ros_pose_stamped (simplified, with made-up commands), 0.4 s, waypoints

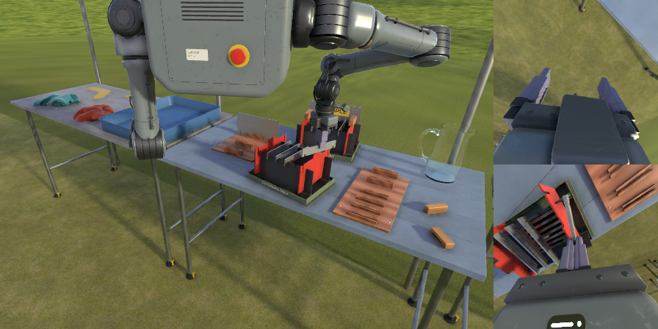R 306 -288 1109, 0 -1 -100, -76 -65 0, 4. L 321 419 1043, 0 0 -100, 0 -100 0, 94. Base. Camera -778 -194 1592, 87 15 -48, 17 -98 0
right_pose: {position: {x: 0.3064, y: -0.2878, z: 1.1088}, orientation: {x: 0.908, y: -0.420, z: 0.002, w: 0.003}}
right_gripper: {position: 0.0037}
left_pose: {position: {x: 0.3213, y: 0.4186, z: 1.0427}, orientation: {x: -1.000, y: 0.000, z: 0.000, w: 0.000}}
left_gripper: {position: 0.0940}
base: {forward: 0.0000, left: 0.0000, turn_left: 0.000}

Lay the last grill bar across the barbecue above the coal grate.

right_pose: {position: {x: 0.3422, y: -0.2492, z: 1.0991}, orientation: {x: 0.955, y: -0.298, z: 0.001, w: 0.002}}
right_gripper: {position: 0.0000}
left_pose: {position: {x: 0.3213, y: 0.4185, z: 1.0427}, orientation: {x: -1.000, y: 0.000, z: 0.000, w: 0.000}}
base: {forward: 0.0001, left: 0.0001, turn_left: 0.000}
